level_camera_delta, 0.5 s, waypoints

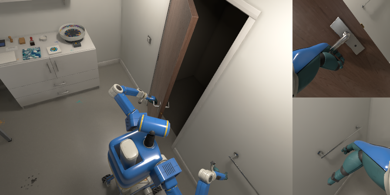R 689 1246 385, 38 60 70, 83 12 -55, 96, tips 15 -12 123, 21 106 124, 4 106 125. L 275 1491 1106, 44 90 -2, -90 44 1, 0, tips 17 -56 118, 21 -65 123, 4 -46 122. Base. Camera 2451, 10 78 62, 99 -13 0

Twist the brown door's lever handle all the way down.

R499500500500500500500 L400466510498518474502t498514507i501498502m500495503 B500500500
